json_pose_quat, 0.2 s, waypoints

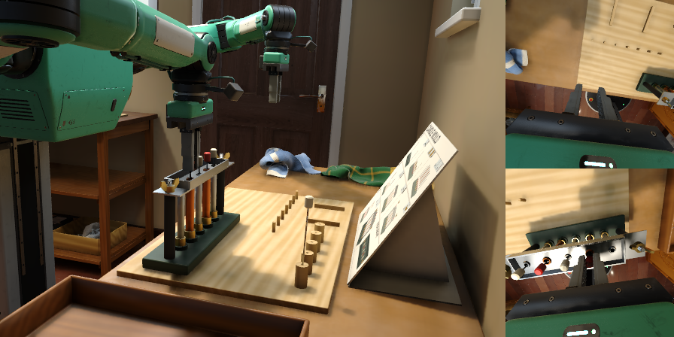R 429 -115 192, 1 0 -100, 0 -100 0, 13. L 482 334 293, 0 0 -100, 1 -100 0, 27. Base. Camera 778 -922 387, -26 94 -22, 96 28 4
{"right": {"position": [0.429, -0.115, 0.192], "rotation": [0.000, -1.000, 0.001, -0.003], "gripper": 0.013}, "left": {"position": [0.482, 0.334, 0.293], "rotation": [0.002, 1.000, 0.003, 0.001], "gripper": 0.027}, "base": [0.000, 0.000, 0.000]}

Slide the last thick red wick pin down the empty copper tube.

{"right": {"position": [0.429, -0.115, 0.191], "rotation": [0.002, -1.000, -0.001, -0.002], "gripper": 0.024}, "left": {"rotation": [0.000, 1.000, 0.004, 0.002]}}
